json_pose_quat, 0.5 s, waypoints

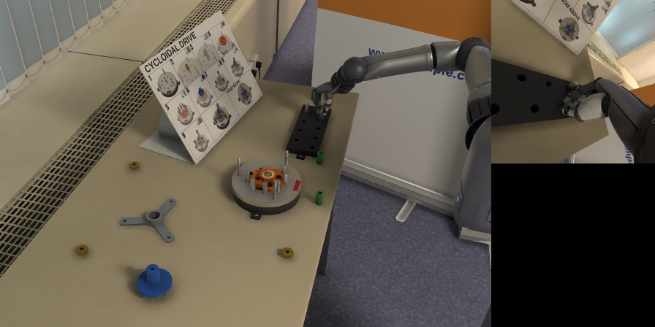R 472 -453 47, 0 0 -100, 76 -65 0, 4, tips 13 32 105, 20 48 105, 5 49 106, -8 34 52. Base. Camera 306 917 903, 22 -76 -61, -96 -28 0
{"arm": {"position": [0.472, -0.453, 0.047], "rotation": [0.001, 0.908, 0.419, -0.003], "gripper": 0.004, "thumb": [0.013, 0.032, 0.105], "index": [0.020, 0.048, 0.105], "middle": [0.005, 0.049, 0.106], "ring": [-0.008, 0.034, 0.052]}, "base": [0.000, 0.000, 0.000]}

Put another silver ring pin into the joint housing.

{"arm": {"position": [0.480, -0.424, 0.083], "gripper": 0.000, "thumb": [0.013, 0.041, 0.102], "index": [0.019, 0.043, 0.104], "middle": [0.005, 0.043, 0.103], "ring": [-0.008, 0.034, 0.049]}}
